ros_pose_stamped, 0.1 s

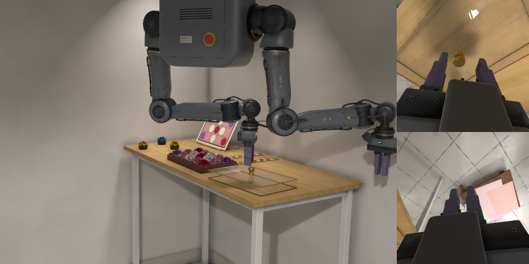R 201 -591 887, 0 0 -100, -28 -96 0, 16. L 160 -99 871, 0 0 -100, 95 30 0, 51. Base. Camera -1572 -919 1299, 84 51 -16, 52 -85 1
right_pose: {position: {x: 0.2007, y: -0.5907, z: 0.8867}, orientation: {x: 0.990, y: -0.141, z: 0.002, w: 0.001}}
right_gripper: {position: 0.0160}
left_pose: {position: {x: 0.1599, y: -0.0993, z: 0.8714}, orientation: {x: -0.591, y: -0.806, z: -0.002, w: 0.001}}
left_gripper: {position: 0.0511}
base: {forward: 0.0000, left: 0.0000, turn_left: 0.000}

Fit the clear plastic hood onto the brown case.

right_pose: {position: {x: 0.2007, y: -0.5903, z: 0.8865}, orientation: {x: 0.990, y: -0.141, z: 0.002, w: 0.000}}
left_pose: {position: {x: 0.1565, y: -0.1108, z: 0.8714}, orientation: {x: -0.592, y: -0.806, z: 0.000, w: 0.001}}
